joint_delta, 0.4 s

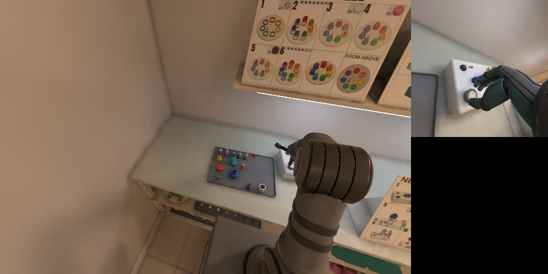R joints -17 24 -26 117 -43 14 75, 507 -102 115, 0 1 -100, 77 -64 0, 25, tips 11 19 104, 20 56 105, 6 58 105. Torso joints 584. Base. Head 17 49. Camera 14 181 734, 63 19 -75, 29 -96 0

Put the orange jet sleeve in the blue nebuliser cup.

R287467458542456597677505t502498500i500504500m500502500 B500500500
